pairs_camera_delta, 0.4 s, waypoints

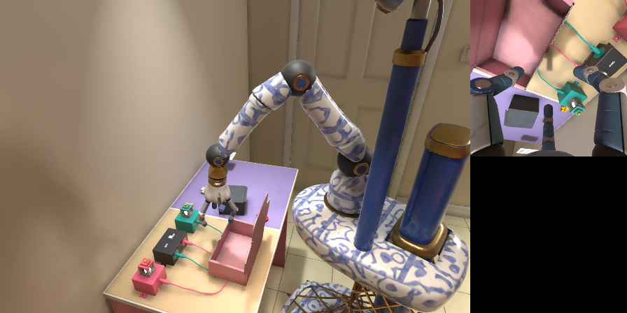R -65 209 1075, -5 84 53, -95 -20 24, 87, tips 0 -51 146, 45 26 147, -45 26 147. Base. Camera 892, -4 -86 -51

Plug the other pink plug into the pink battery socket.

position x=-5 y=-78 z=-14 rotation rx=+3.8 ry=-5.6 rz=+9.1 grip=+2 thumb thumb_x=+0 thumb_y=-1 thumb_z=+0 index index_x=+0 index_y=+0 index_z=+0 middle middle_x=+0 middle_y=+0 middle_z=+0 | base forward=+0 left=+0 turn_left=+0.0
